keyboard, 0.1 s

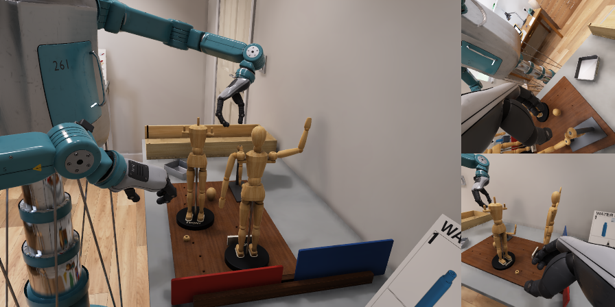R -148 350 623, -11 82 56, 98 0 19, 33, tips 15 23 125, 24 71 126, 6 71 125. L 27 308 1076, 22 95 -22, 90 -10 43, 36, tips 15 -21 124, 24 -72 126, 6 -72 126. Base. Camera 1333, 2 36 93, 100 -6 0

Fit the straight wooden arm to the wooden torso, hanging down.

L> d4 f8 w2
